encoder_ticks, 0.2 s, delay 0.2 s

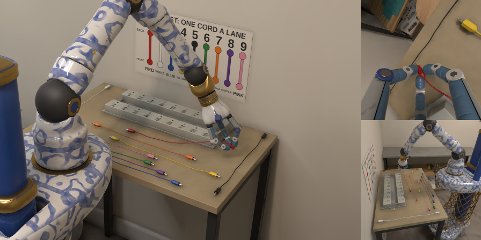R joints 3 46 -26 105 -29 21 -88, 489 -309 56, 3 -51 -86, -7 85 -51, 12, tips 0 -14 145, 12 6 145, -12 6 145. Torso joints 528. Base. Camera -867 -802 940, 78 39 -49, 47 -88 5
2084,2577,1754,3246,1721,2283,1046,12,0,-14,145,12,6,145,-12,6,145,528,0,0,2048

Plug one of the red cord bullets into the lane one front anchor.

2082,2519,1770,3257,1749,2356,1053,0,0,0,137,-8,-5,132,8,-5,131,528,0,0,2048
